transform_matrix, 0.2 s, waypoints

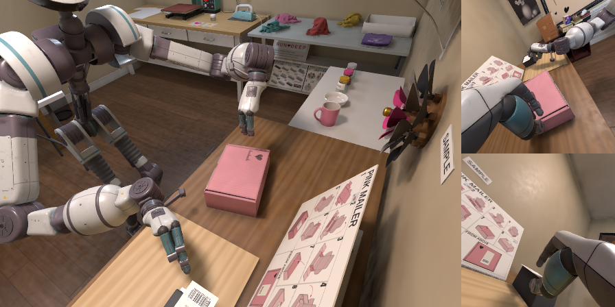R 831 -341 95, 74 -41 -53, 46 -26 85, 17, tips 21 32 153, 23 84 155, 9 54 93. L 737 157 151, 1 1 -100, -33 94 0, 10, tips 21 -43 153, 30 -73 155, 5 -73 154. Base. Camera 1099 -491 698, -42 61 -67, 85 53 -6
right matrix: 0.488 0.459 0.742 0.831 0.873 -0.260 -0.413 -0.341 0.003 0.850 -0.527 0.095; gripper: 0.017; thumb: 0.021 0.032 0.153; index: 0.023 0.084 0.155; middle: 0.009 0.054 0.093
left matrix: -0.945 -0.328 0.007 0.737 -0.328 0.945 0.005 0.157 -0.008 0.003 -1.000 0.151; gripper: 0.010; thumb: 0.021 -0.043 0.153; index: 0.030 -0.073 0.155; middle: 0.005 -0.073 0.154
base: 0.000 0.000 0.000

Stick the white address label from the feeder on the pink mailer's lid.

right matrix: 0.488 0.459 0.742 0.837 0.873 -0.260 -0.413 -0.344 0.003 0.850 -0.528 0.095; gripper: 0.011; thumb: 0.021 0.037 0.153; index: 0.024 0.080 0.154
left middle: 0.005 -0.072 0.154
